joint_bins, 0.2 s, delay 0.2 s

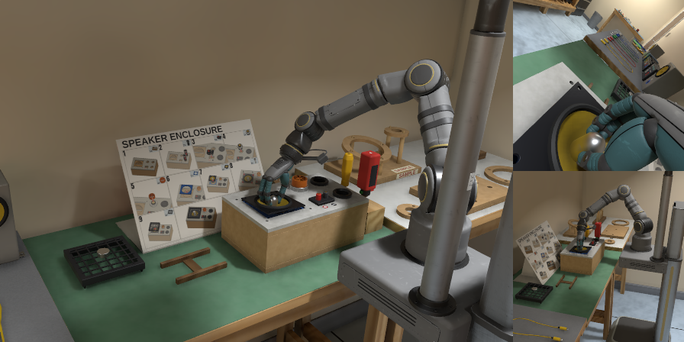R joints 37 40 57 107 12 42 -86, 430 187 136, -4 7 -100, 1 100 7, 18, tips 13 24 104, 20 54 105, 6 54 105. Torso joints 577. Base. Camera -555 937 729, 76 -53 -38, -56 -83 5

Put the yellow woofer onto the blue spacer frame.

128 129 127 126 127 130 127 9 128 128 128 128 128 128 128 128 128 128 128 128 128
